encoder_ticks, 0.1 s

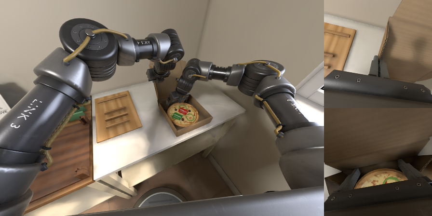R joints 92 22 -98 84 -68 -11 -48, 645 -143 19, 32 12 -94, 33 -94 -1, 110. L joints 111 -16 -114 57 -78 -7 2, 691 -13 171, 60 22 -77, 33 -94 -1, 3. Torso joints 687. Base. Head -5 47. Camera 129 -8 523, 68 -6 -73, -9 -100 0
3092,2296,928,3008,1279,1924,1503,110,3309,1864,755,2694,1165,1969,2066,3,687,0,0,2048,1990,2579

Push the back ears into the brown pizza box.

3089,2288,924,3000,1280,1918,1504,110,3341,1930,766,2832,1220,1980,2089,3,688,0,0,2048,1989,2578
